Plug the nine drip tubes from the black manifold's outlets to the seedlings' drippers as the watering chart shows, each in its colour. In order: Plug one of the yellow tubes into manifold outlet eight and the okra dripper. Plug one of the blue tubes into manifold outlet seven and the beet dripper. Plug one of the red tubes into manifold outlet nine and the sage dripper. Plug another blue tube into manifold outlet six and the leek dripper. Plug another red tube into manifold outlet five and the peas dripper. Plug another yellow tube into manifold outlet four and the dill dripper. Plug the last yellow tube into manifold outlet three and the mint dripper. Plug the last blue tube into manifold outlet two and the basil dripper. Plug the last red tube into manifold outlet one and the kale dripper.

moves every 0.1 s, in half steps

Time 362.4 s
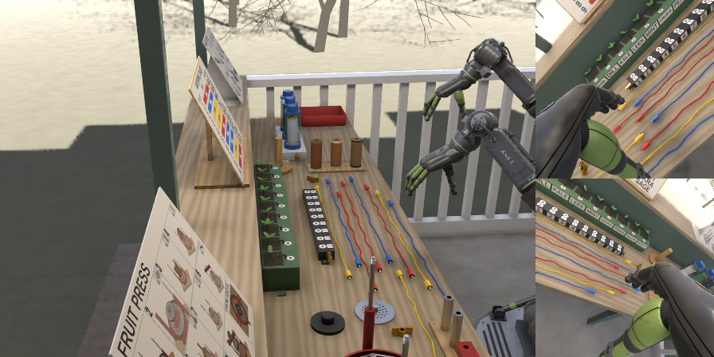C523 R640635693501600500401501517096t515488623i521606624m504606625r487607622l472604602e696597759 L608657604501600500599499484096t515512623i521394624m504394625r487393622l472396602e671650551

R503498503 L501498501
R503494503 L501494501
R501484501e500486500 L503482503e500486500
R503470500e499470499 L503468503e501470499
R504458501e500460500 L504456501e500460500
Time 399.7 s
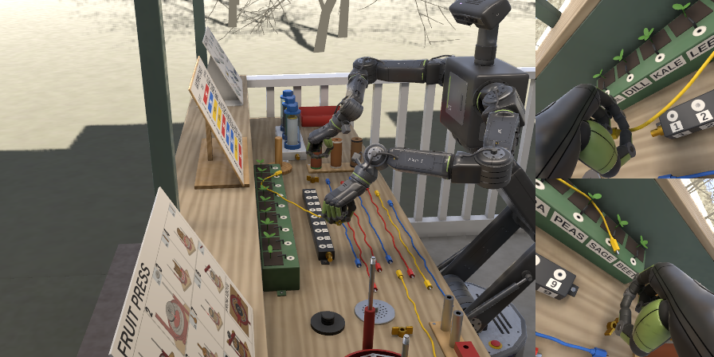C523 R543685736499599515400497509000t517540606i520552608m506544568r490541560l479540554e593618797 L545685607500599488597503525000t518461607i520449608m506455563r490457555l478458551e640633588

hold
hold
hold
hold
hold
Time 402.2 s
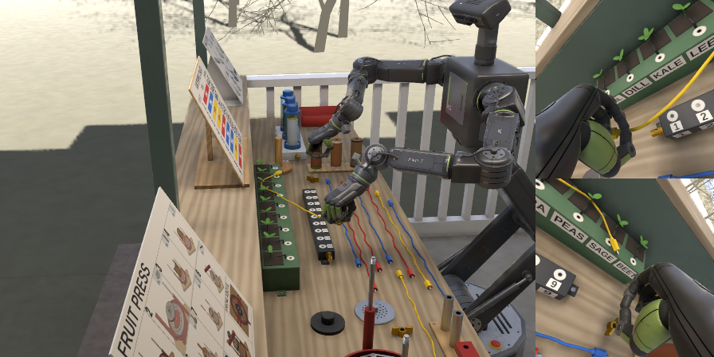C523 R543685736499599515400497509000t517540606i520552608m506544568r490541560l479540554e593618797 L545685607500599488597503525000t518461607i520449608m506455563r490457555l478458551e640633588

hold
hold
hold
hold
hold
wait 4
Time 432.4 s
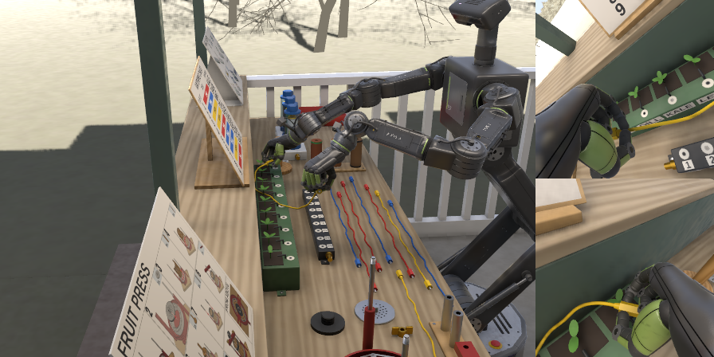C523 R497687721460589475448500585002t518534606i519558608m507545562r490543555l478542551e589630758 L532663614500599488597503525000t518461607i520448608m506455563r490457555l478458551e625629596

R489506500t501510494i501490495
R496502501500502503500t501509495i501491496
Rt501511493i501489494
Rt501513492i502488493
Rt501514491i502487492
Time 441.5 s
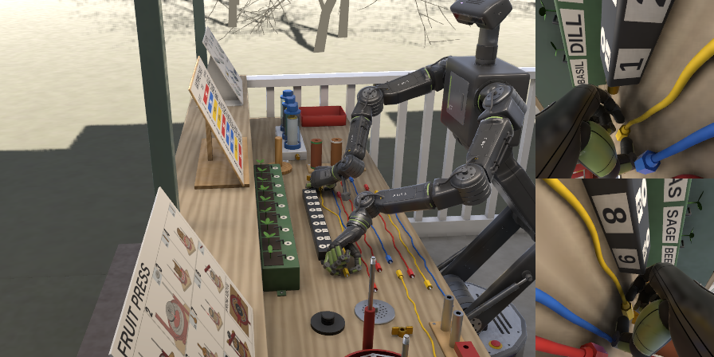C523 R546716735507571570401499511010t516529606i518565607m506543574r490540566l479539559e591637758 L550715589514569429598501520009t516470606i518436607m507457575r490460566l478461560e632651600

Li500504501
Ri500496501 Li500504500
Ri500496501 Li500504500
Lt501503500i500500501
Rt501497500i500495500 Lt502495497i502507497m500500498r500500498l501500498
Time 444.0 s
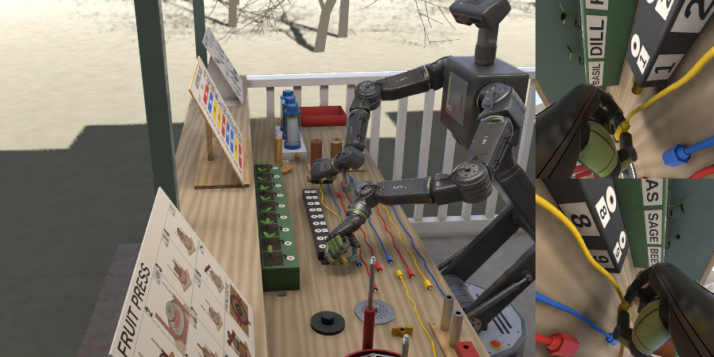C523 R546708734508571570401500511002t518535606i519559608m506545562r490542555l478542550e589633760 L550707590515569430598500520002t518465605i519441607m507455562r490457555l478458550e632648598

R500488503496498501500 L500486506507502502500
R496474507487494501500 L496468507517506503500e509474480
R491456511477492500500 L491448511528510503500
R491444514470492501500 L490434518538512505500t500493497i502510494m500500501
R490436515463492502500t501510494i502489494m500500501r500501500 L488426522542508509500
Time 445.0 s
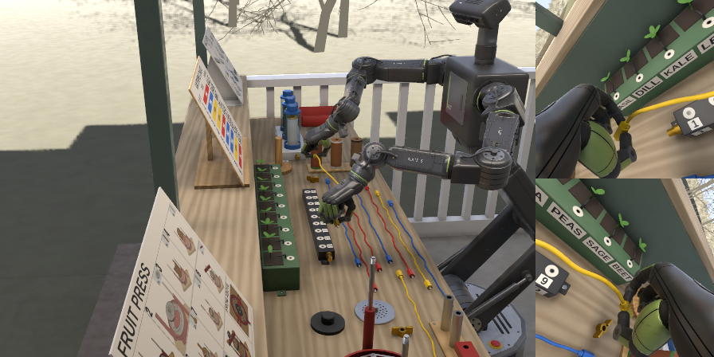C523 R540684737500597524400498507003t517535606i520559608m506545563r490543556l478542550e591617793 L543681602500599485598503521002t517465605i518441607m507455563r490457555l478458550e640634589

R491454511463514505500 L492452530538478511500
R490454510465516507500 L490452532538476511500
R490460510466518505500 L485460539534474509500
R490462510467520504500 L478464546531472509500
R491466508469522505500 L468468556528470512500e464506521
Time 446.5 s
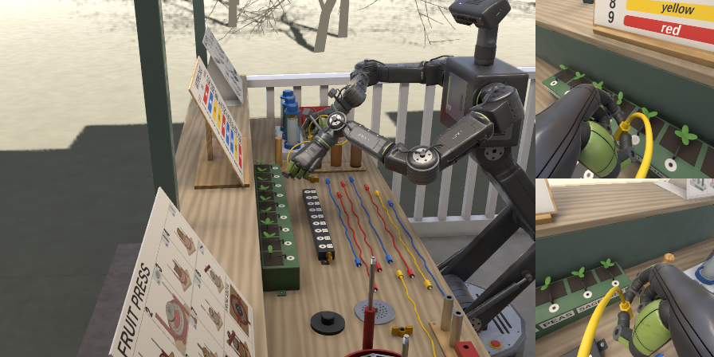C523 R535667731464586464429500571003t517535606i519559608m506545563r490543556l478542550e595622803 L514673669455585527553501585003t517466606i519442607m507455562r490457555l478458550e607647626

R520526466489510511500 L486530589515492524500
R515534472491506508500 L481530563518494530500
R509538478494504506500 L477528542521496536500t500492496i501509494m500500501
R504540485496502504500 L476532524522498537500t501490495i502511492
R503540489 L479544512521500536500t501488494i502513491e522538509
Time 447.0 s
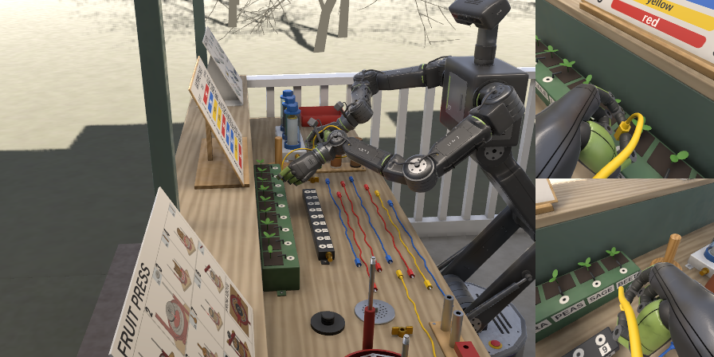C523 R538677724457581460433500574003t517535606i519559608m506545563r490543556l478542550e595631798 L506681683432562539549500587002t517466605i521442607m507455563r490457555l478458550e609658637

R502534493 L486550508517500529500t501486493i502515490e520532512
R500524497 L494548506508500514500t502484492i500516489e515524513
R503516500 L500532500503500506500
L503514497t502489495i502512492m500500499
Lt501494498i502508495
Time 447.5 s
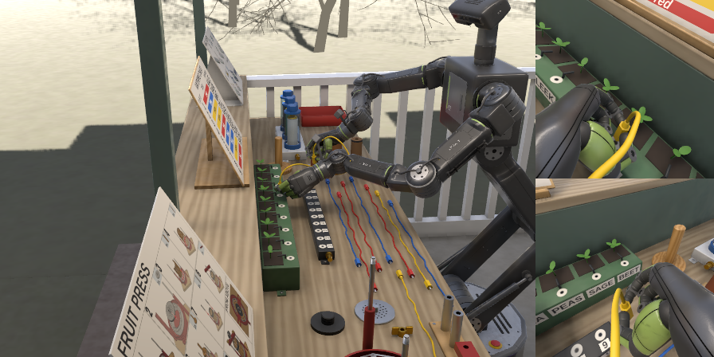C523 R538683724457581460433500574003t517535606i519559608m506545563r490543556l478542550e595634797 L505690685426552542549500587002t518465605i518442607m507455562r490457555l478458550e612664639

L501498499
hold
hold
hold
R500496497 L501496499
hold
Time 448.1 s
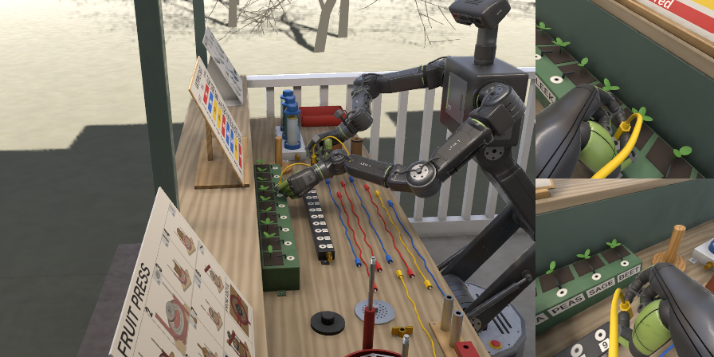C523 R537683724457581460433500574003t517535606i519559608m506545563r490543556l478542550e595634796 L505690684426552542549500587003t518466606i520442607m507455562r490457555l478458550e612663639

hold
hold
L501502501
L503508503
L503510503
L503508500
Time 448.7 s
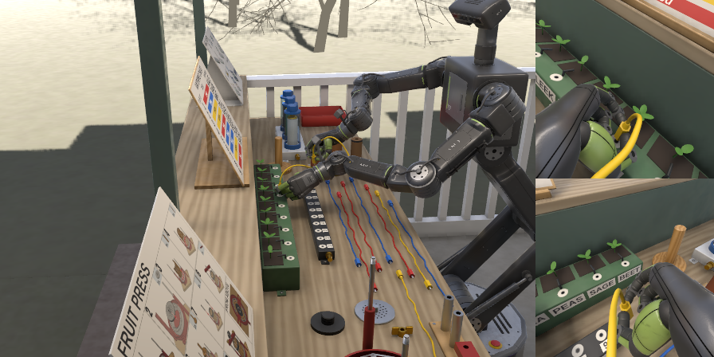C523 R537683723457581460433500574003t517535606i519559608m506545563r490543556l478542550e595634796 L504692685426552542549500587003t518466606i520442607m507455562r490457555l478458550e612664640

L503510500499500496500
L501510501499500490500
Lt501491495i501510493m500500501
L503504500499500496500t501488494i501512492
Lt501486493i502514491
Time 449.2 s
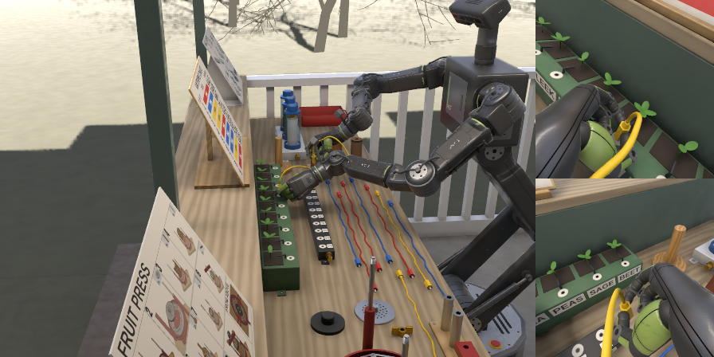C523 R537682723457581460433500574003t517535606i519559608m506545563r490543556l478542550e595634796 L504693685428556542549499587003t518466605i519442607m507455562r490457555l478458550e612663641

Lt501485493i502515490
L501502499t501483491i500517488
Lt502482490i503518487
hold
hold
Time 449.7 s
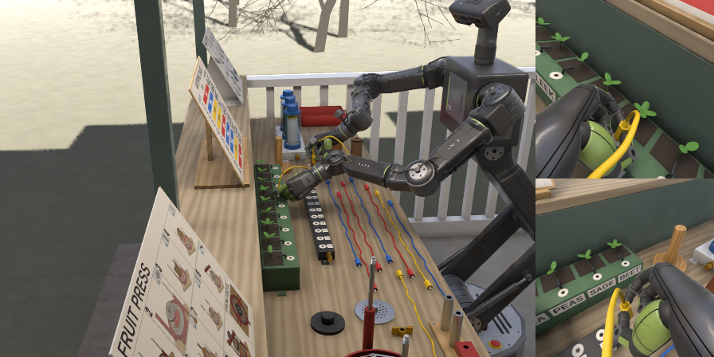C523 R537683723457581460433500574003t517535606i519559608m506545563r490543556l478542550e595634796 L504693685428556541549499587002t518465605i519442607m507455563r490457555l478458550e612663641

hold
hold
hold
L506504500494500497500
L506506500487500496500
L506506500485500493500
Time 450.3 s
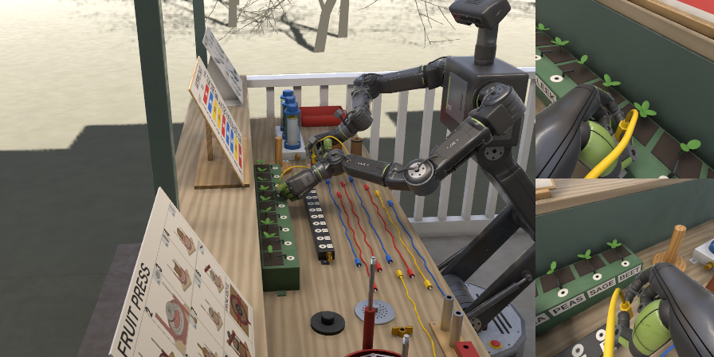C523 R537682723457581460433500574003t517535606i519559608m506545563r490543556l478542550e595634796 L504693685429560538550503587002t519465605i519442607m507455563r490457555l478458550e611663641

L506506500486500491500
L506506500487498490500
L506508500487498490500
L508512500490500496500
L510518499493500498500
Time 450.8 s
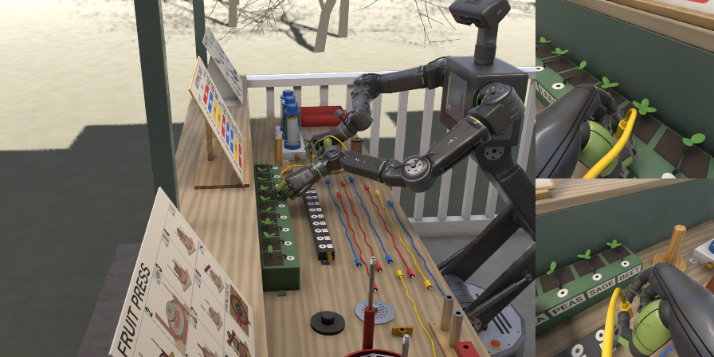C523 R537683724457581460433500574003t517535606i519559608m506545563r490543556l478542550e595634796 L504694685433567531550510586002t520465605i519442607m507455563r490457555l478458550e609661644

L509522497
L507526499
L508528500499500499500e501504504
L508530500t498483491e501504501
Lt499482489i503518488
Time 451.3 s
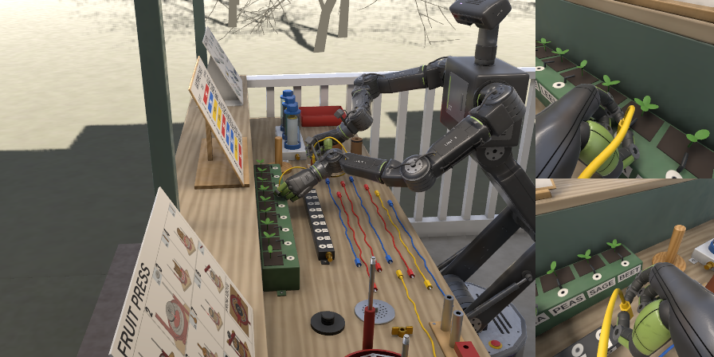C523 R538682723457581460433500574003t517535606i519559608m506545563r490543556l478542550e595634796 L505696684432567530550512586001t521464605i519442607m507455563r490457555l478458550e609661644

hold
hold
L507524499
hold
L507518499
L504506499
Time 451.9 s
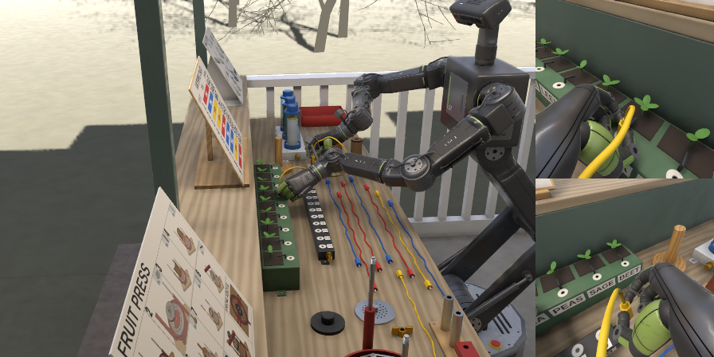C523 R537682724457581460433500574003t517535606i519559608m506545563r490543556l478542550e595634796 L505696684433568529550512586001t522464605i519442607m507455563r490457555l478458550e608661644

L504498499t499491496i501510495
Lt501500500i500501500
L504498499t500502500i500498500
Lt501504502i500496500
Lt499506501i499494499m500501503r500501502l500501501
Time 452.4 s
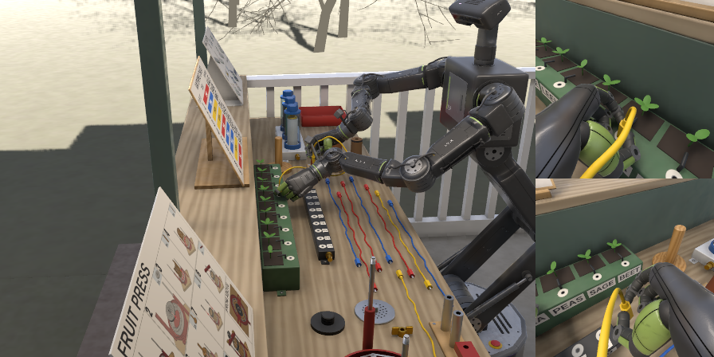C523 R537682723457581460433500574003t517535606i519559608m506545563r490543556l478542550e595634796 L505696684433568530550511586005t522467606i519439607m507455563r490457555l478458550e609661644

Lt497507502i499494500m500501506r500502507l501502505
Lt497504500i499496500l500502504
Lt497501500m500500506r500503507l501502506
Lm500500505r500501509
Lm500501505r500500509l501500504
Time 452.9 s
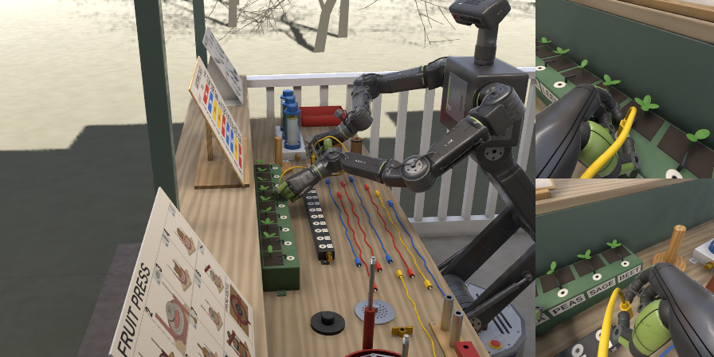C523 R537682724457581460433500574003t517535606i519559608m506545563r490543556l478542550e595634796 L505696684433568530550511586013t518472607i518434607m507456571r490461564l479461557e609661644

L507492496l500500502
L519480488r500499504
L531460484501502499500r500499500l500500501
L540438484500508497500r500499497
R502504487497504506500 L548422481497516491500e510474432
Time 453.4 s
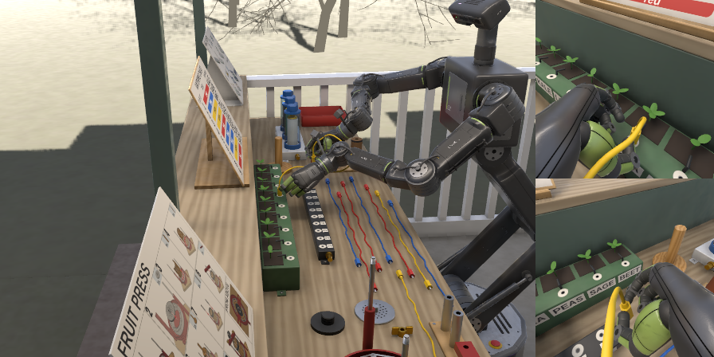C523 R537683723457581460433500574003t517535606i519559608m506545563r490543556l478542550e595634796 L511688681435569531552510585012t518472607i518434607m507457574r490459570l479461559e611661635

R499514467494514511500 L560416475496524484500r500500498e508458420
R498524443488524517500 L570430463493526482500r500500498
R497532425485532522500e506582397 L580464445490524481500r500501498
R494542422485536525500t501511495i501490495e526606383 L587488432490520481500
R490556429485534522500t502513493i502488493e543604383 L589500428492518483500
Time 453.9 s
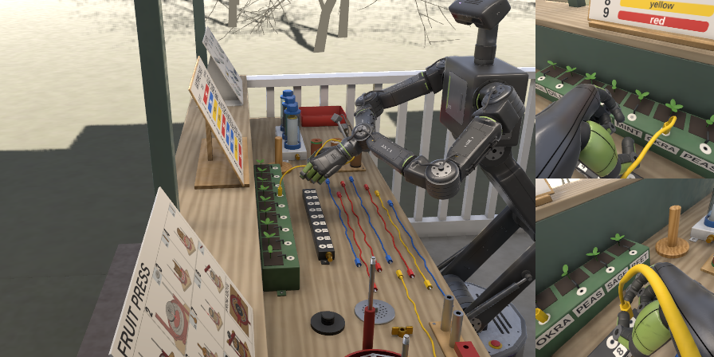C523 R535690708436568465452499587003t517535606i519559608m506545563r490543556l478542550e596651775 L531675669454580538569506572012t518472607i518434607m507457574r490460566l479461560e620652612

R487560449488524517500t502515492i503486492e547580405 L587504429492518483500
R488550479496512510500t502517490i503484490e538550444 L587506429489518483500
R490532498t503519488i504482488e523528475 L577504439490514484500
R496514504t503521487i505480487 L560504456493512487500
Rt502519488i504482488 L536502474496508493500
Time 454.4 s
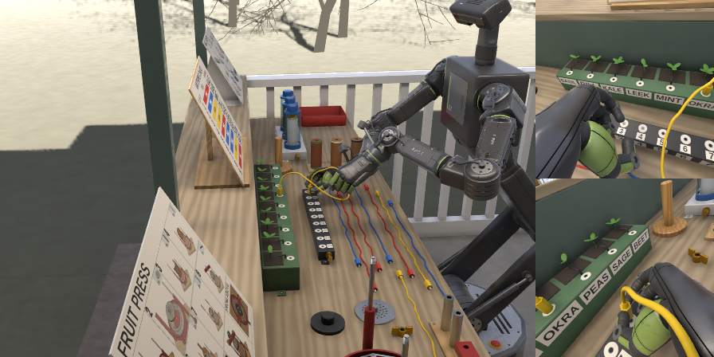C523 R532701701427561470462500593003t518535606i518559608m506545563r490543556l478542550e604663761 L553677652471588536579501562012t518472607i518434607m507457574r490460566l479461560e637643593

Rt501515491i503485491m500500499 L517500489
Rt501511494i502489494r500501499
Rt501509495i502491495
hold
hold
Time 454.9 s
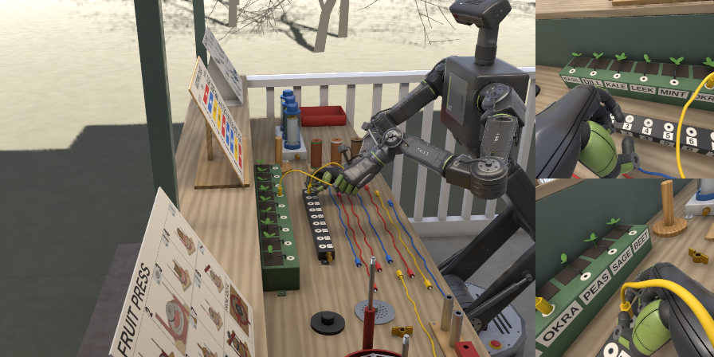C523 R532701701427561470462500592003t517535606i519559608m506545562r490544555l478542550e604663761 L555678650472589536579500561012t518472607i518434607m507457574r490460566l479461560e640642591

hold
Rm500500501r500499501
L501498504
hold
L501498501
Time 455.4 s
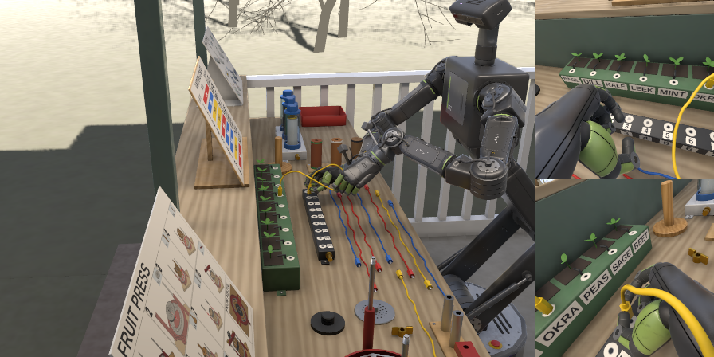C523 R532701701427561470462500592003t517535606i519559608m506545563r490543556l478542550e604663761 L555678650472589536579500561012t518472607i518434607m507457574r490460566l479461560e639642591

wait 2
R503500500499500499500
R503504500500500497500
R503506500
R503508500500500497500
R500510500503500489500
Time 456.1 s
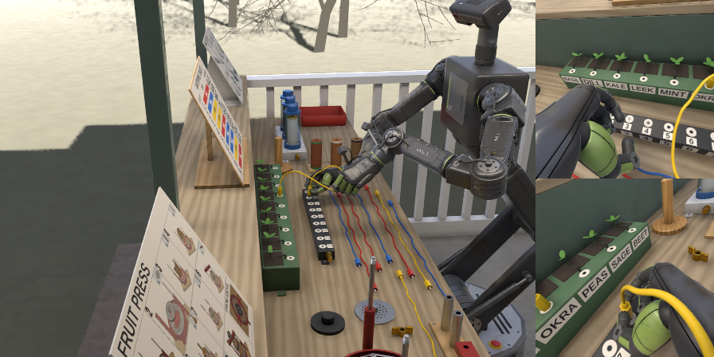C523 R532703701428563470462500592003t517535606i519559608m506545563r490543556l478542550e604664761 L555678650472589536579500561012t518472607i518434607m507457574r490460566l479461560e640642591

R497508500506500480500
hold
R501504501500500494500t501511494i501488493
Rt502513493i502486492
Rt502516491i502484490
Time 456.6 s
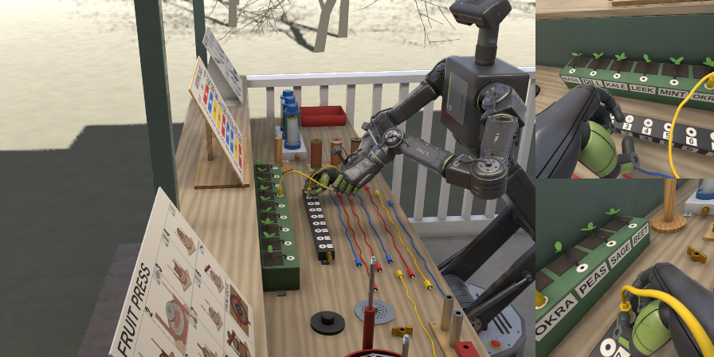C523 R531704701434570472462501593003t517535606i518559608m506545563r490543556l478542550e604662759 L555678650472589536579500561012t518472607i518434607m507457574r490460566l479461560e639642591

Rt503518490i504483489
Rt503521487i505480486
R503504503503500500500t503520488i503480486
R503506503504500501500
R504512501504500501500
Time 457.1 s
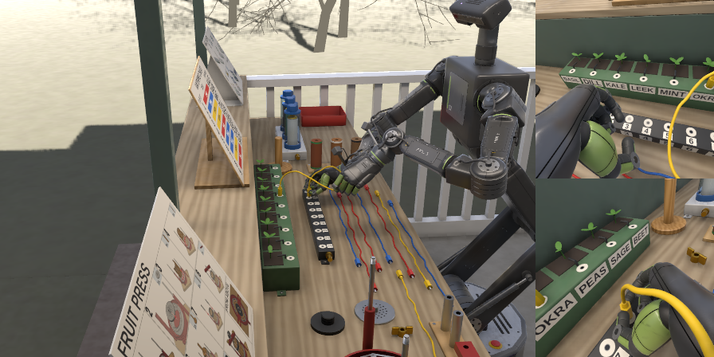C523 R531704701434570473462500592003t518535606i518559608m506545563r490543556l478542550e604662759 L555678650472589536579500561012t518472607i518434607m507457574r490460566l479461560e640642591

R506516503504500501500
R506518500
R506522500
R506526500
R503526500
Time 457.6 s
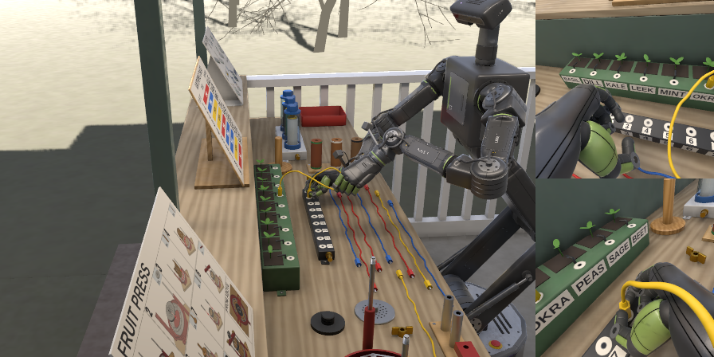C523 R532706701433569474462497592003t521535606i518559607m506545563r490543556l478542550e605663758 L555678650472589536579500561012t518472607i518434607m507457574r490460566l479461560e639642591

hold
R504518501
hold
hold
R503508500
R501500501t499516491i503485491
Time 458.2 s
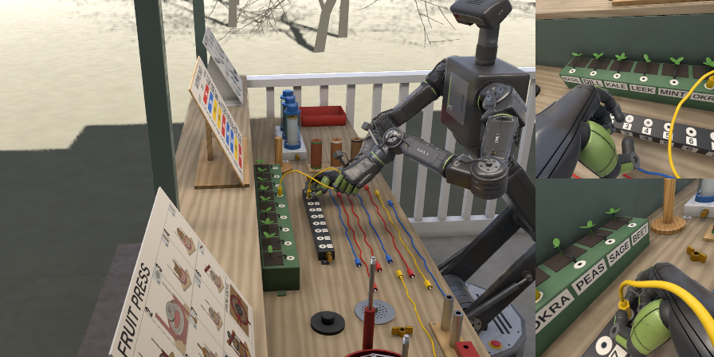C523 R532706701433570475462497592003t521534606i518559607m506545563r490543556l478542550e605663757 L555678650472589536579500561012t518472607i518434607m507457574r490460566l479461560e639642591

R501498501t500506497i501494497
Rt500499500i500501500
Rt500497500i499503500
Rt500494501i499505500
R501498501t498493501i499507500m500499505r500498503l501498504
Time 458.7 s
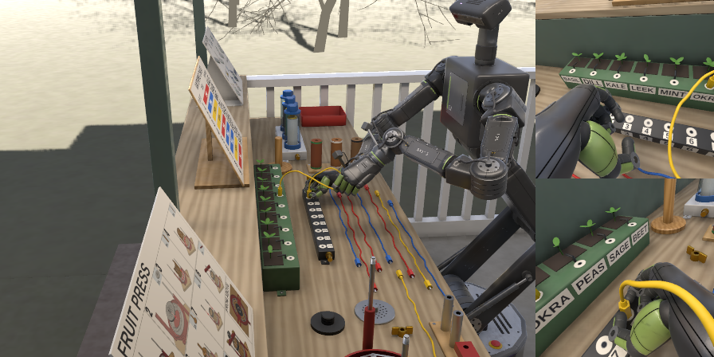C523 R532707701433570474462498592009t521530606i518563607m506545563r490543556l478542550e605663758 L555678650472589536579500561012t518472607i518434607m507457574r490460566l479461560e640642591

Rt497496500i499505500m500498507r500498506l500499503
Rt497499500i500502500m500498507r500499504l501498506
Rm500500506r500500503l500499503
Rm500500505r500500502l501498503
R504496501l501499503
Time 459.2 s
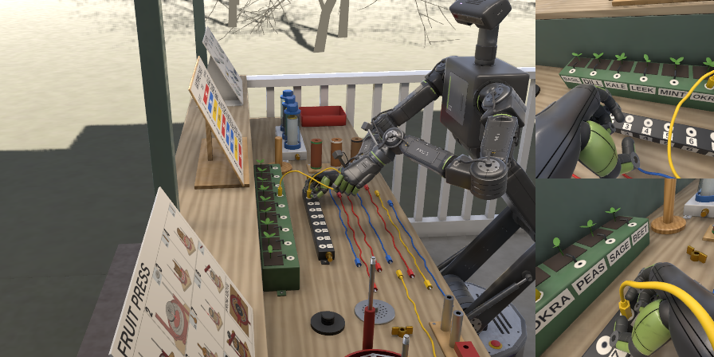C523 R532706701433570474462498592012t518528606i518566607m506543573r490541562l478539557e605663758 L555678650472589536579500561012t518472607i518434607m507457574r490460566l479461560e640642591

R517488509r500500502 L506502494494504497500
R531480515501498499500r500500502e495498530 L512506486486508494500
R535472525509486494500r500500502l500500501 L517508480479512493500
R532468530516474488500r500500502 L520512478476514493500
R526472533520466481500 L520514475475514491500
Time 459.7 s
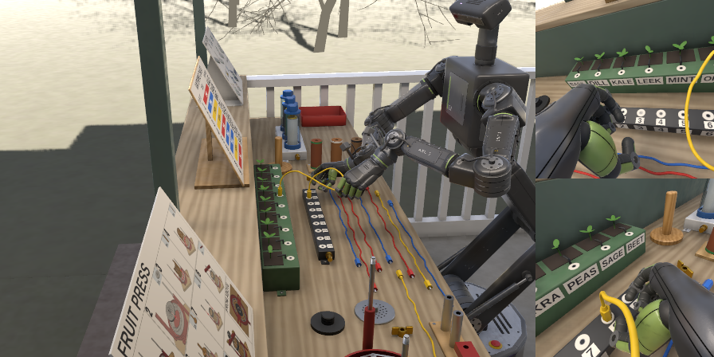C523 R539700706442576472450493586012t518528606i518566607m506543574r490541565l479539559e603662768 L559681644481595523585504552012t518472607i518434607m507457574r490460566l479461560e641640590

R519478529522462479500r500499501 L519514473473514490500
R514478526522462479500 L519514473473514490500
R511478526522462479500e484462552 L519514473473514492500
R511478526523460481500e485458551 L520516472473514492500
R514480526523460481500e488460548 L520516472473514490500
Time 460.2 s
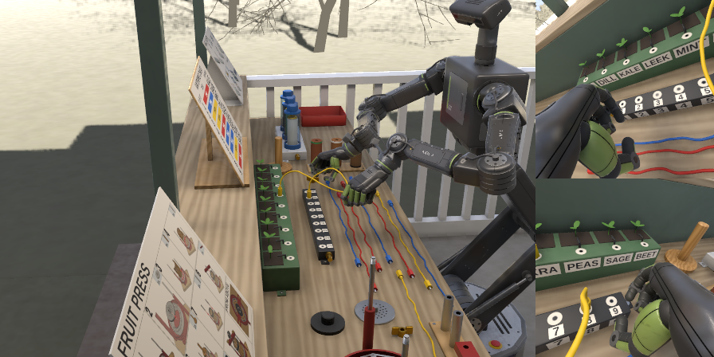C523 R544696713469591473420490560012t518528606i518566607m506543574r490540566l479539559e599654784 L564686635491600501592508539012t518472607i518434607m507457574r490460566l479461560e643638588

R517480526522462479500e489460541 L520514475473514490500
R517480529524464479500 L520514475475514491500
R521484530526464481500 L520516475475514491500
R525488532529466481500 L520516475473516490500
R529492536533468482500 L522516473472516491500
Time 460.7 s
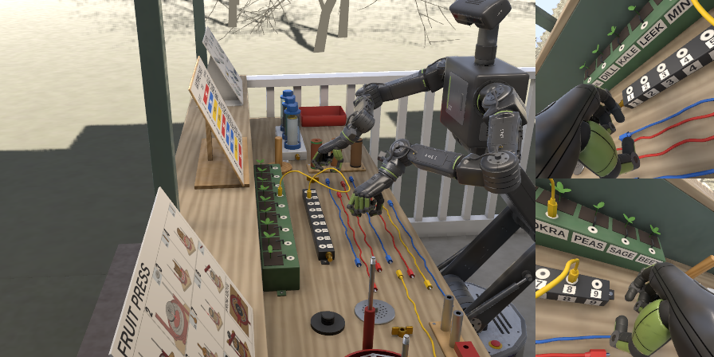C523 R549692721491599488405496531012t518528606i518566607m506543574r490540566l479539559e597644793 L569690628498598479597507525012t518472607i518434607m507457574r490460566l479461560e645636587

R533496540537472486500 L522516473473514492500
R540504544540476489500e493472507 L522518473475512491500
R546508547543480492500 L523518475473512490500
R547512549545482495500 L522520476472512491500
R550516549545484495500 L523522478472512494500
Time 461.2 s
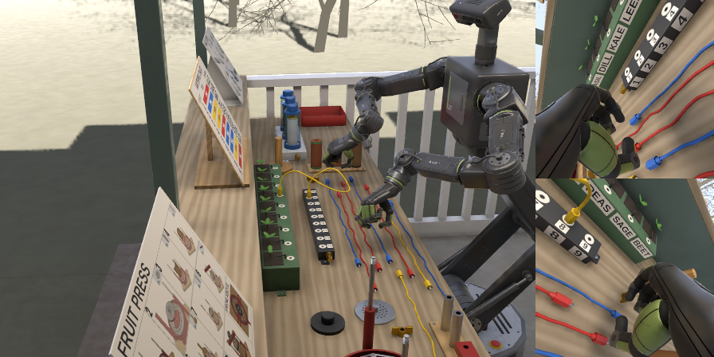C523 R562694735500595530400498506012t518528606i518566607m506543574r490540566l479539559e596638796 L575696618502588453599503510012t518472607i518434607m507457574r490460566l479461560e647636586

R550520549547486497500 L524524476472510494500
R550528549547488497500 L526526478469506494500
R549538545548492498500e493512470 L526530481469504497500
R546544542548496498500e492516460 L527530482470502498500e491516508
R536540532538498499500e487500455 L521526485476500498500
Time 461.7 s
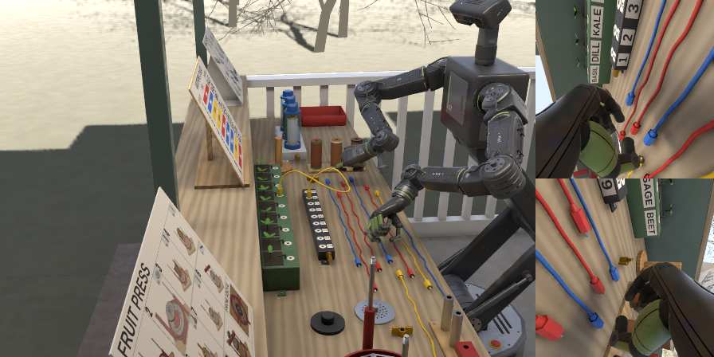C523 R574702748498576565400500497012t518528606i518566607m506543574r490540566l479539559e594640790 L582703612503573432600500504012t518472607i518434607m507457574r490460566l479461560e647640588

R525532523528500500500e481482452 L514516492482500498500
R511514514e488484470 L511508497490500498500
R506502506e496494490
R503498503500500500500
hold
